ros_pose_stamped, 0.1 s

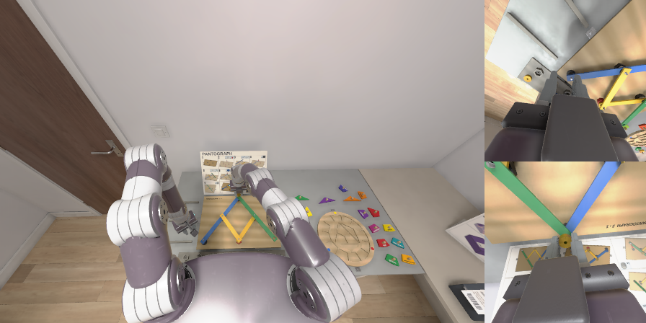R 549 13 80, 0 0 -100, -8 100 0, 24. L 321 256 129, 1 0 -100, 56 -83 0, 32. Base. Camera 24 0 956, 67 -1 -74, -2 -100 0
right_pose: {position: {x: 0.5485, y: 0.0128, z: 0.0797}, orientation: {x: 0.041, y: -0.999, z: 0.001, w: 0.000}}
right_gripper: {position: 0.0242}
left_pose: {position: {x: 0.3209, y: 0.2561, z: 0.1291}, orientation: {x: 0.956, y: 0.293, z: 0.004, w: 0.000}}
left_gripper: {position: 0.0323}
base: {forward: 0.0000, left: 0.0000, turn_left: 0.000}

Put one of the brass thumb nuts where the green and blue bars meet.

right_pose: {position: {x: 0.5533, y: 0.0149, z: 0.0772}, orientation: {x: 0.061, y: -0.998, z: 0.000, w: -0.003}}
right_gripper: {position: 0.0000}
left_pose: {position: {x: 0.3205, y: 0.2560, z: 0.1292}, orientation: {x: 0.956, y: 0.293, z: 0.004, w: 0.000}}
base: {forward: 0.0000, left: -0.0002, turn_left: 0.000}
